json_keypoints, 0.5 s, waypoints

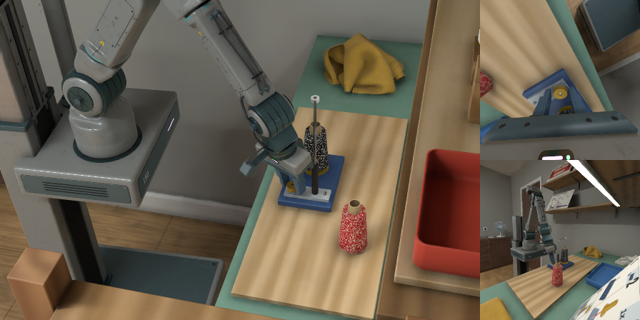R 526 -113 908, 13 21 -97, -85 52 0, 34. Camera 732 -1211 1945, -21 73 -65, 97 22 -7
{"arm": {"points": [511.2, -138.4, 1024.9, 549.6, -127.6, 908.5, 503.1, -99.3, 908.5]}}

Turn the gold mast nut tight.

{"arm": {"points": [497.1, -124.6, 1024.7, 532.6, -129.7, 908.5, 515.4, -94.1, 908.4]}}
